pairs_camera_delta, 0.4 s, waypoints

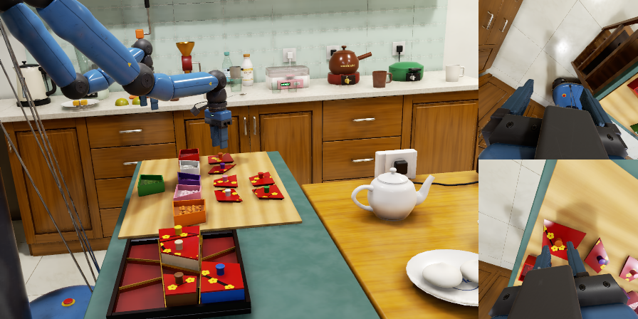R -69 -56 1702, 5 95 31, 66 20 -72, 34. L -366 -221 1943, 5 95 30, 57 22 -79, 94. Base. Camera 531, -5 -95 -31

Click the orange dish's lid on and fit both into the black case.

R: position x=+2 y=+31 z=+10 | L: position x=+0 y=+0 z=+0 | base forward=+0 left=+0 turn_left=+0.0
